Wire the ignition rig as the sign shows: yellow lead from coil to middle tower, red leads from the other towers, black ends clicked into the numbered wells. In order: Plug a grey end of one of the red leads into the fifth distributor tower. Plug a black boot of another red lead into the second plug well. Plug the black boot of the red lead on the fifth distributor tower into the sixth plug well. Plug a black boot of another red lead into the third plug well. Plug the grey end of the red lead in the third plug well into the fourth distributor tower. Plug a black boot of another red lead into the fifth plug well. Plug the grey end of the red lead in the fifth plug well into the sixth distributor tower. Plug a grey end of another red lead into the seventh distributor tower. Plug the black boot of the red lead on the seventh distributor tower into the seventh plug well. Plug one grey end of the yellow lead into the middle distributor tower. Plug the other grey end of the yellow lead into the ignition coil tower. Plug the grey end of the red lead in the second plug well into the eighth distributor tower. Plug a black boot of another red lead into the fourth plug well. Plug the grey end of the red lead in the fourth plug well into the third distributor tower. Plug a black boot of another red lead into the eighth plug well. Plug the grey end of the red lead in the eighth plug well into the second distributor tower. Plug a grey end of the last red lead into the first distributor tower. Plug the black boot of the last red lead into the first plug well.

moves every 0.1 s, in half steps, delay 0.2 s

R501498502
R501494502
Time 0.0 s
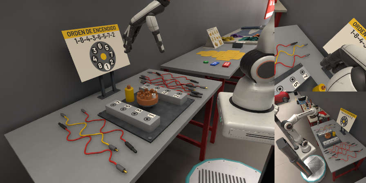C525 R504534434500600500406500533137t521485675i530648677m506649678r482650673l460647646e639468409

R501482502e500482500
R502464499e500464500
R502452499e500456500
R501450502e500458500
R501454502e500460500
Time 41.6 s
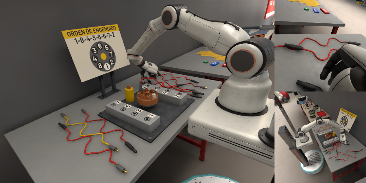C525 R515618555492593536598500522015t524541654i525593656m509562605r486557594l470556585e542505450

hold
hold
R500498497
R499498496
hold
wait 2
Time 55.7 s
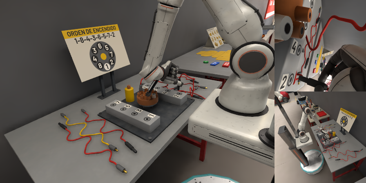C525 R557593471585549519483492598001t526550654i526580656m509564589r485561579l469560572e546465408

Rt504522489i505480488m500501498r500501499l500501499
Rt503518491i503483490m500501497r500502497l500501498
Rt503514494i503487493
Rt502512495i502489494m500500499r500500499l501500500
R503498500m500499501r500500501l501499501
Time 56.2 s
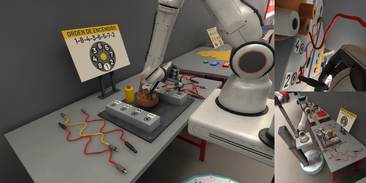C525 R558594471585549518484492598002t526550654i526580656m509565587r485562577l468560570e546465408

hold
R503500500
R501500502m500500502r500499501l501500501
hold
R503498500497500500500
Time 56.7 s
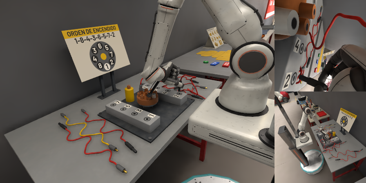C525 R558594471585549518484492598002t526550654i526581657m509564588r486562578l468560571e546465408

R502496499492500496500
R499494498486500493500
R497496500484500490500
R498500501484500490500
R498502501
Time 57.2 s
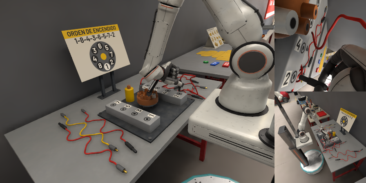C525 R557593471587546514483502599002t526550654i526581657m509564589r486561579l469560571e548464408

R500500500497500500500
hold
hold
R503506497
R503512497
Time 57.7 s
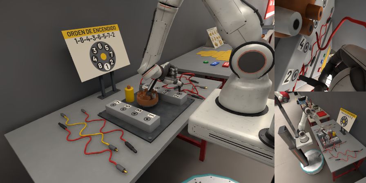C525 R557594471588545512484506598002t526550654i526581657m509564589r486561579l469560571e547465409

R503512500
R503510500
R502510499
R502508499
hold
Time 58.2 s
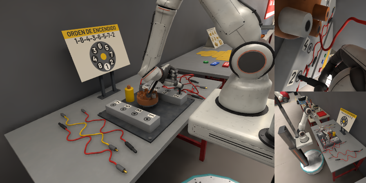C525 R557597471588545512484506598002t526550654i526581657m509564589r486561579l469560571e545467410

R503500500
Rt501512495i503487493
hold
R502500499
R503504500t501514494i502486492
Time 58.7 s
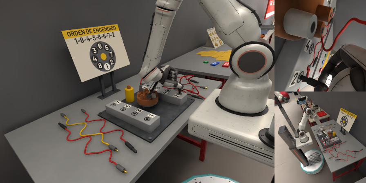C525 R557598471588545512484506598002t527550654i527581657m509564589r486561579l469560571e545467411

R503508500t501517492i502483490
R503510500t501519490i503481488
R502510499t502519491
R502510499t502515494i503485492m500500499r499501499
R503512500t502516493i503484491
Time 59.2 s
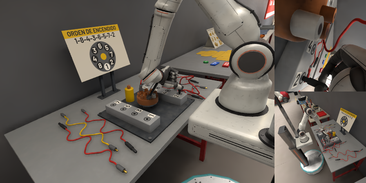C525 R557600471588545512484506598001t525550654i526580656m509564589r486561579l469560571e543468411

R504514499t502519491i504481489
R504514499t503522489i505478487
R504514499t504524487i506476484m500500501r500499500
R507516499t505527486i506474483
R509518498t504527486
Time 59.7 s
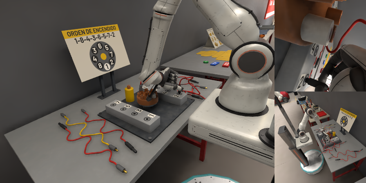C525 R557602471588546512484506599001t524550653i526580656m509564588r485562579l468560571e542470413

R509522498
R509518498
R509516498
R510520499
R512524498
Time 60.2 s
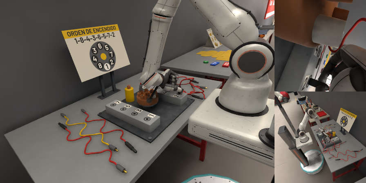C525 R558604471588546512484505599000t523551653i526581656m509564589r485561579l468560571e540471413

R513526500
R501498502499500498500
R503496500
R506500500
hold
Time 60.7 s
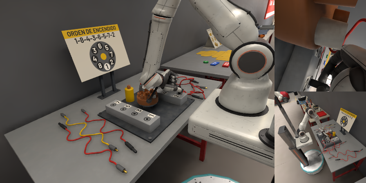C525 R557605471588546512484504599000t521551653i526580656m509564589r485561579l468560571e540472413

hold
hold
R506500498497500497500t505521490i505479487
Rt502507497i502492496
Rt500499500i500500501l500500501
R506498498t500499500i500501500l500500501
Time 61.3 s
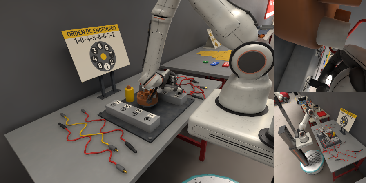C525 R557605471588545512483505598001t521551653i526581657m509564589r485561579l468560571e539472414

Rt500499500i499502500l501500500
Rt500498500i500502499l501500500
R502498499t500494501i499507500m500499503r500499502l501499501
R496496498t502489501i499511499m500499508l500500504
R485494497t502492501m500499508r500497509l501498505
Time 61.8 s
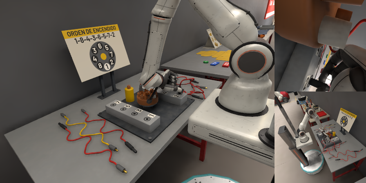C525 R557604471589545512484506598009t521545654i525587657m509563591r485560580l468559573e540472413

R476492497t502498501i499504500m500500509r500498506l502497508
R471488496m499499508r501497506l501498505
R469488495t501502500i500499500m499499507r501498505
R480492496i500499500m500500503r500498504l500500502
R496496498m500500502r500500503l501500502
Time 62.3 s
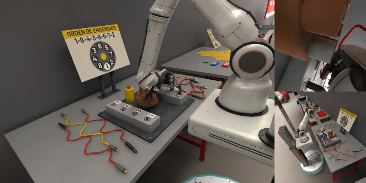C525 R550602470589545512483506598016t524541655i524594656m509562604r486556590l469557580e538472411

Rr500501502l501500502
Rr500501502l501500502
hold
R495492497500500503500l500499502
R475472492501500504500r500500501
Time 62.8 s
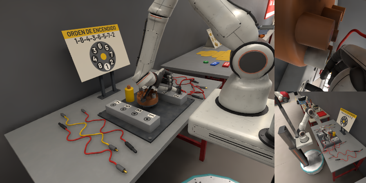C525 R550602470589545512484506598015t524541654i524593657m509562605r486557593l470556583e538472411

R469448479508502506500
R488424455520510514500
R513414444529520522500
R525418458529528525500
R521428482528534524500
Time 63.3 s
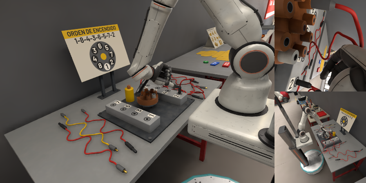C525 R546587461583554513491491599015t524541654i524593657m509562605r486557594l470555585e548462401

R512442508527540522500
R502456527524542522500
R497466539521542519500
R495474544523542517500
R494480545524542516500
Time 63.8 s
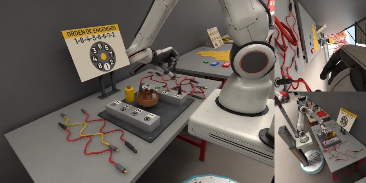C525 R547573463571571500530470590015t524541654i524593657m509562605r486557594l470555585e557457400

R493482548523542515500
R492484549523542515500
R492486549524542516500
R492488549524542516500
R493490553524542516500
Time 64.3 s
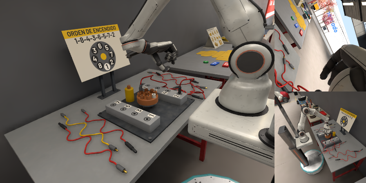C525 R543568476556583491568461562015t524541654i524593657m509562605r486557594l470555585e554462410

R493494556524542516500
R492498559523540515500
R492500562523540515500
R496506566526542515500
R503518571526540515500
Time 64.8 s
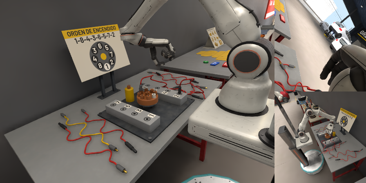C525 R539568492538592491591464519015t524541654i524593657m509562605r486557594l470555585e551469423

R509536576524542513500
R524556577525542511500
R537576568521542506500
R548588551515538503500
R551596535511536501500
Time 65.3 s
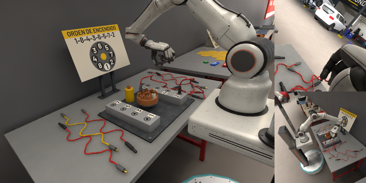C525 R543581512527596499592473473015t524541654i524593657m509562605r486557594l470555585e549485441

R553602523512538498500
R550600515509534498500
R535586507504520499500
R521570500503510500500
R512552498
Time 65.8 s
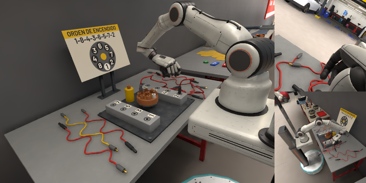C525 R556610519529596497578475442015t524541654i524593657m509562605r486557594l470555585e552505456

R506530498
R503512497
hold
hold
R500498497
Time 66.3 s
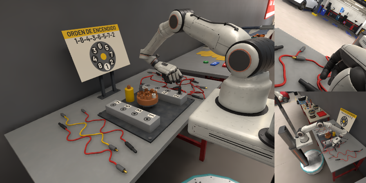C525 R558616519529596498578475442015t524541654i524593657m509562605r486557594l470555585e552509458

hold
R500498497
R499498496
hold
hold
hold
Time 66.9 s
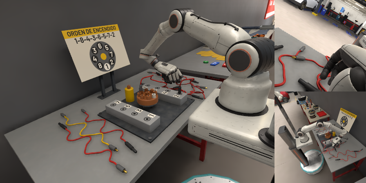C525 R557616519529596498578475442015t524541654i524593657m509562605r486557594l470555585e552508458

R500506494511508501500
R501512489524514503500t501507498i501493497m500500499r500501498l501500499
R498516486528516505500t500502500i500498500m500500501r500501500l501500500
R497514487528518505500t501506498i501493498m500500499r500500499l500500499
R498514486525518505500t502515494i503485494m500500496r499500496l500501497
R500516487524516506500t500499500i500498500m500501500r499500500l500500501
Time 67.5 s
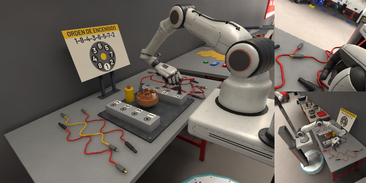C525 R557620517527595514570490430010t525545654i525590656m509561605r486557593l470556584e553502455

R503520495515510503500t499494503i499505503m500501502r500500502
R507522502r500500503l500500502
R507518505
R504512502
Rl501500500
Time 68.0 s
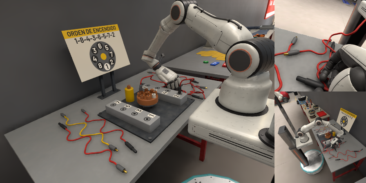C525 R557625517527594523564500424011t524544655i525589656m509562605r486557594l469556585e553501455

R502502499i499501501
Ri499502501
hold
hold
R502502499t500505500i500497501
